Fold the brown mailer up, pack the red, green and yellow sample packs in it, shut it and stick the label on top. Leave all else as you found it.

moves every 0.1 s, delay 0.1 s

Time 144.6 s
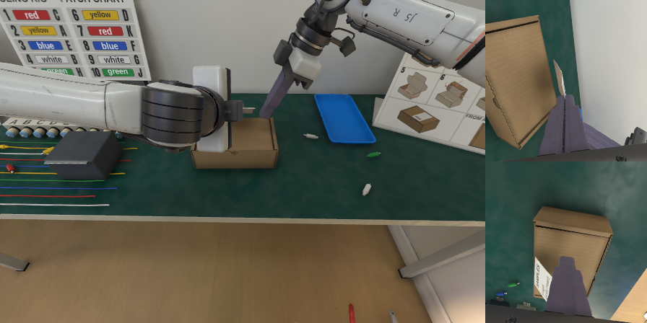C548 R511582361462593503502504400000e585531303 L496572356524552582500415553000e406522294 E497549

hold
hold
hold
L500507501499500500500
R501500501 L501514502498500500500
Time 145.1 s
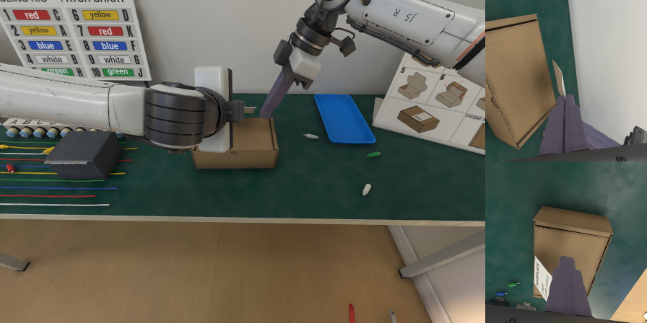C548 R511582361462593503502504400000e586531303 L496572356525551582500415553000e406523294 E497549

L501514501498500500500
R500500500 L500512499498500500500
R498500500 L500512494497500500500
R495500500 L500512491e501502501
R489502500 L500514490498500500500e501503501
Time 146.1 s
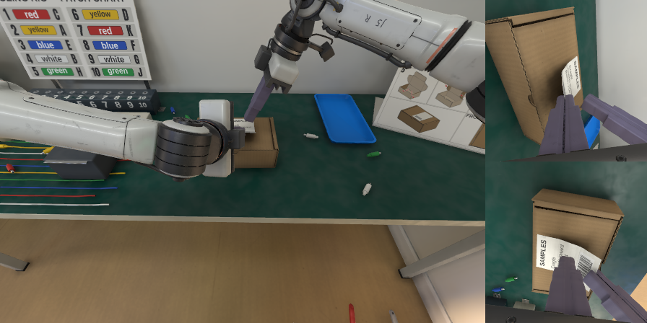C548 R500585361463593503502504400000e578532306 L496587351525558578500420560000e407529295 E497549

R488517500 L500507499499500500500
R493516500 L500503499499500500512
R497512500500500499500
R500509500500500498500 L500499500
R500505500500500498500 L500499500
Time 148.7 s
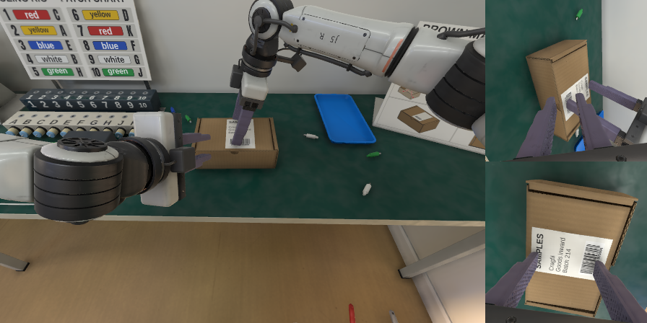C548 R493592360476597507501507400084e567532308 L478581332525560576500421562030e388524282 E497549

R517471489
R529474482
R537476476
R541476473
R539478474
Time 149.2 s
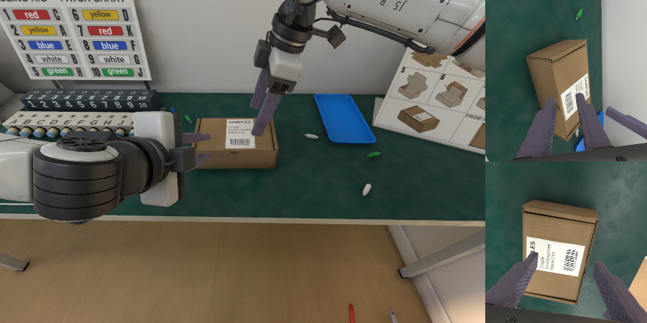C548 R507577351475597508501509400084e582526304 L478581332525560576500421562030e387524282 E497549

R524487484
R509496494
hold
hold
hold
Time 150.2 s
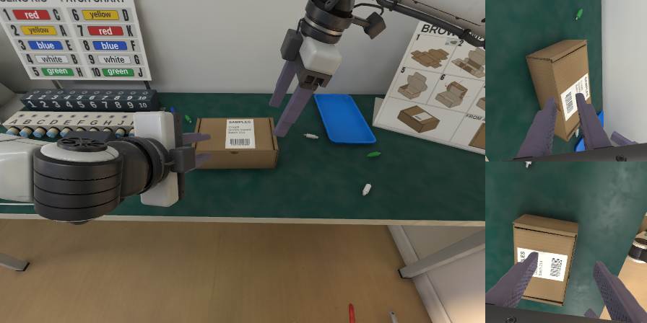C548 R516573346475597507501508400084e593524299 L478581332525560576500421562030e388525282 E497549

hold
hold
hold
hold
hold
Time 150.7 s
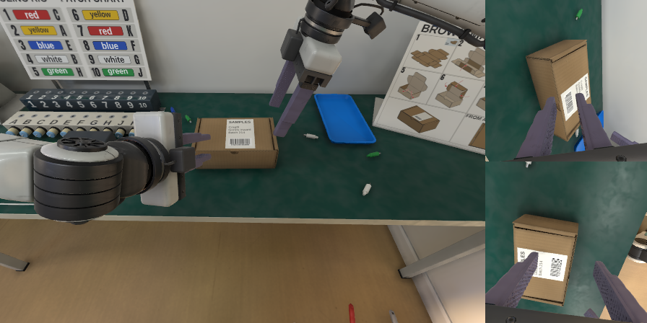C548 R516573346475597507501508400084e593524299 L478581332525560576500421562030e388525283 E497549

done
